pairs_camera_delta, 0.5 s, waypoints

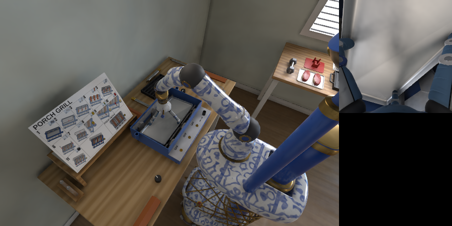R -24 33 1187, 9 68 72, -84 -34 42, 142, tips 0 -93 133, 96 52 130, -96 54 130. Base. Camera 1020, 3 -63 -77

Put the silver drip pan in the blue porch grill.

position x=-5 y=+4 z=+9 thumb thumb_x=+0 thumb_y=-40 thumb_z=-37 index index_x=-1 index_y=+25 index_z=-21 middle middle_x=+1 middle_y=+23 middle_z=-21 | base forward=+0 left=+0 turn_left=+0.0
